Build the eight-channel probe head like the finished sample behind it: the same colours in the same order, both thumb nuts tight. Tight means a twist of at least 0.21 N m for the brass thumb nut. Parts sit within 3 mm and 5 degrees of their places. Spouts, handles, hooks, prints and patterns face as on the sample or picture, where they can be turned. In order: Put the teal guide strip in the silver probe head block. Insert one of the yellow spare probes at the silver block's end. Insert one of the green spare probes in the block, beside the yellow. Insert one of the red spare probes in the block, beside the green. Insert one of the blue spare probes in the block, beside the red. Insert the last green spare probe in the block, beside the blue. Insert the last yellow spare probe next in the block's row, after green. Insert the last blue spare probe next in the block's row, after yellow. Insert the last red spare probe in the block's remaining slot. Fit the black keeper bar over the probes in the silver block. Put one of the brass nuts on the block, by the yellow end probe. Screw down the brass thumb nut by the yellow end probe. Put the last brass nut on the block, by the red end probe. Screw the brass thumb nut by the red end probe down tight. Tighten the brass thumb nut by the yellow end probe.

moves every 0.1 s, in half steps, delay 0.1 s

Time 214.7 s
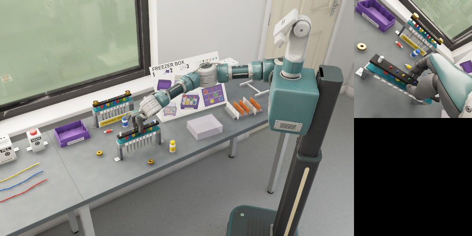C537 R459756568499600503447497585015t514531624i524560626m506560625r490543556l479539553e537701598

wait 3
R503504496
R500500496
R498502496
R499502498
hold
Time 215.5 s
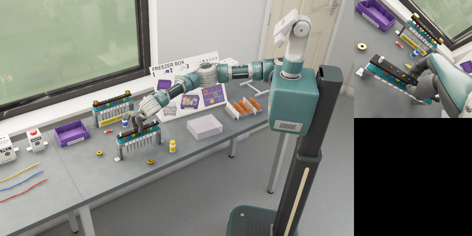C537 R458756568499600503447497585015t514531624i524560625m506560625r490543556l479539553e537701598

R502504499
hold
R499504498
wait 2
R502500499t502515496i499493498m500492497l500499501
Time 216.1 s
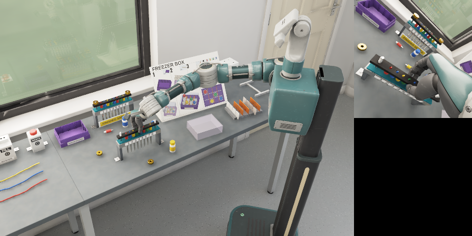C537 R458756568499600503447497585015t514531624i524560625m506560625r490543556l479539553e537701598

Rt500505499i500498499m500497499
Rt500499500i500501500m500501500l500501500
R501500497t500499500l500501500
Rt500499500i500502500m500502500
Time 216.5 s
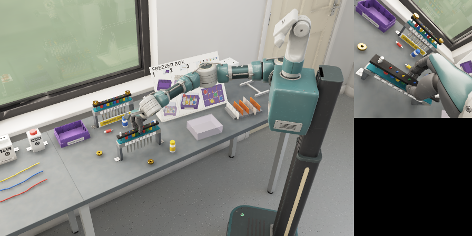C537 R458756568499600503447497585018t514529624i524562626m506562626r490543556l478540553e537701598

Rt500498500i500503500m500502500
Rt500495500i500507500m500508500r500499501l501500501
Rt501489500i500511500m500512500r500500503l501499503
Rt501492500m500510500r500499504l501500504
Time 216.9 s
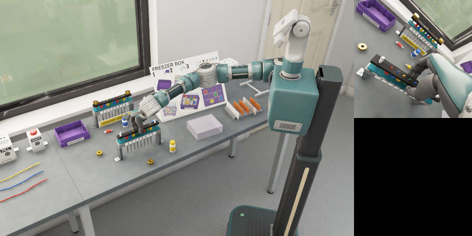C537 R458756568499600503447497584030t514523624i524568626m506569626r490542558l478539554e537701598

Rt501496500r500497505
Rr500497504l500501503
Rr500498504l500500502
R502496499r500500502
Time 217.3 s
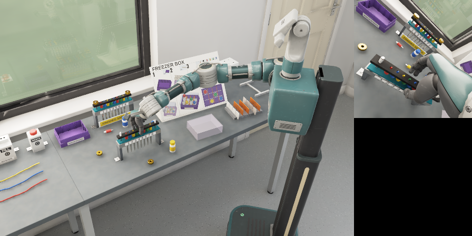C537 R458756568499600503447497584040t515519624i524574626m506574626r490539563l478540558e537701598

R502486499r500500502
R502472499l501500501
R503462501500500504500r500501502
R504462500499498512500
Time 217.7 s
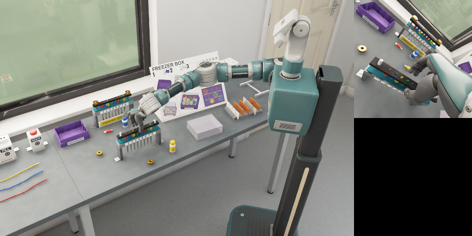C537 R458752568498600503447496584040t515519624i524574626m506574626r490540565l479539559e537699599

R506462499498496519500
R506464499497496524500
R506472499499496523500
R506482499498496517500
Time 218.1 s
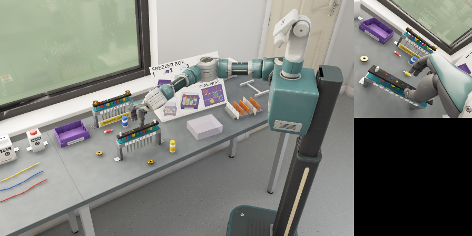C537 R458745568483599502445489583040t515519624i524574626m506574626r490540566l479539560e538697607

hold
hold
hold
hold
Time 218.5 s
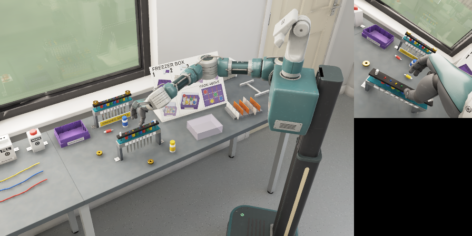C537 R458744568480598501445488583040t515519624i524574626m506574626r490540566l479539560e539697609

hold
R504498498
R504498500 B501501500
R506498503 B502502501
R509500504 B503503501
R512500505 B504504501
